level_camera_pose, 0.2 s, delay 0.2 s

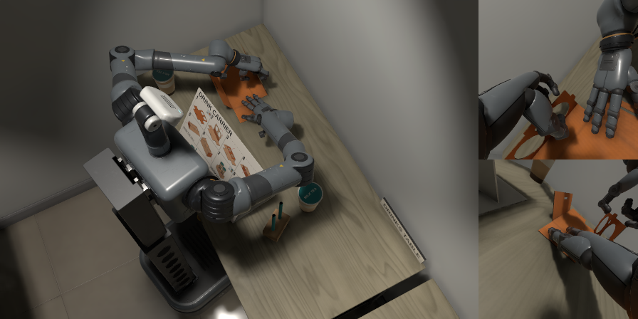R 7 1819 1033, -9 99 10, -53 -13 84, 47, tips 70 88 86, 34 146 93, 6 157 97, -22 148 93. L -6 1691 1159, 17 99 0, -98 17 -6, 25, tips 17 -18 108, 26 -74 109, 6 -44 75, -13 -40 66. Base. Camera 1792, -4 90 43, 100 4 0
R502955508491599510447487584047t500500500i500500500m500500500r500500500 L499923540517599500402517494025t500500500i500500500m500500500r500500500 B500500500

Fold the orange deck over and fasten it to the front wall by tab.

R502958508495600507446492584052t505493503m500495505 L499914540514599500401514494025t501500499i500499500
